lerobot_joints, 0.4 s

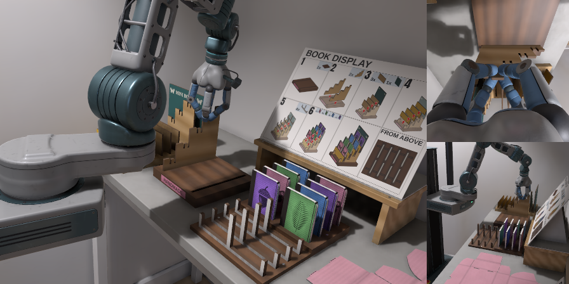R joints 8 -34 12 109 -14 56 -105, 529 186 178, -2 14 -99, -80 59 10, 8, tips 0 -13 156, 13 0 156, 0 14 156, -14 0 156. Torso joints 592. Base. Camera 2 -690 492, 50 79 -36, 86 -51 8
{"j1.pos": 7.9, "j2.pos": -34.3, "j3.pos": 12.2, "j4.pos": 108.6, "j5.pos": -13.5, "j6.pos": 55.8, "j7.pos": -105.3, "grip.pos": 5, "thumb_x.pos": 0.0, "thumb_y.pos": -13.2, "thumb_z.pos": 156.1, "index_x.pos": 13.2, "index_y.pos": 0.0, "index_z.pos": 156.2, "middle_x.pos": 0.0, "middle_y.pos": 14.0, "middle_z.pos": 156.3, "ring_x.pos": -14.0, "ring_y.pos": 0.0, "ring_z.pos": 156.4, "t1.pos": 591.8, "forward.pos": 0.0, "left.pos": 0.0, "turn_left.pos": 0.0}

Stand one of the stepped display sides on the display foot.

{"j1.pos": 8.0, "j2.pos": -34.3, "j3.pos": 12.2, "j4.pos": 108.7, "j5.pos": -13.5, "j6.pos": 55.8, "j7.pos": -105.2, "grip.pos": 10, "thumb_x.pos": 0.0, "thumb_y.pos": -17.9, "thumb_z.pos": 156.1, "index_x.pos": 18.5, "index_y.pos": 0.0, "index_z.pos": 156.4, "middle_x.pos": 0.0, "middle_y.pos": 18.5, "middle_z.pos": 156.5, "ring_x.pos": -18.5, "ring_y.pos": 0.0, "ring_z.pos": 156.6, "t1.pos": 591.8, "forward.pos": 0.0, "left.pos": 0.0, "turn_left.pos": 0.0}
